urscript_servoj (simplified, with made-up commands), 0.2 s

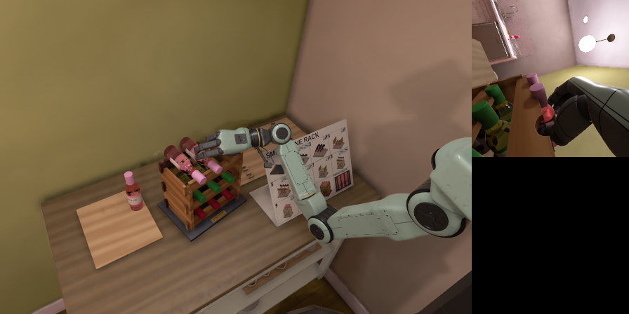R joints -21 27 106 68 -75 -79, 569 430 275, 41 72 -56, -40 70 59, 37, tips 21 28 148, 30 86 150, 8 82 149, -13 51 67. Torso joints 632. Base. Camera -182 585 1012, 68 -24 -70, -28 -96 6
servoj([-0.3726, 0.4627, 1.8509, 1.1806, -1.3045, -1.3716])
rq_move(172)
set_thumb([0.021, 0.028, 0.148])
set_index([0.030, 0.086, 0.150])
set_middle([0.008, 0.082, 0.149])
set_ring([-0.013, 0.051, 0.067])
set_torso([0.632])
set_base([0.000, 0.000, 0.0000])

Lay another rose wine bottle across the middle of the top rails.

servoj([-0.3724, 0.4552, 1.8486, 1.1839, -1.3006, -1.3828])
rq_move(205)
set_thumb([0.023, 0.061, 0.138])
set_index([0.028, 0.068, 0.145])
set_middle([0.007, 0.071, 0.145])
set_base([0.000, 0.000, -0.0001])
